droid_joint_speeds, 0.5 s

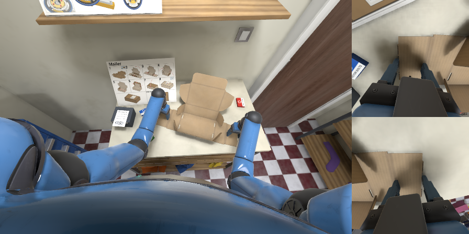R joints 15 9 90 4 -99 -13, 484 -303 14, 1 6 -100, -2 -100 -6, 61. L joints -6 20 75 2 -95 -11, 558 165 14, -1 -5 -100, -29 -96 5, 61. Torso joints 744. Base. Head 8 60. Camera 104 22 825, 49 6 -87, 14 -99 1

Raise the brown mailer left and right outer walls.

[0.20, -0.53, 0.49, 0.42, 0.85, -0.21, 0.36, 0.14, -0.55, 0.64, 0.35, 0.76, -0.14, 0.36, 0.000, 0.000, 0.000, 0.002, 0.00, 0.00]
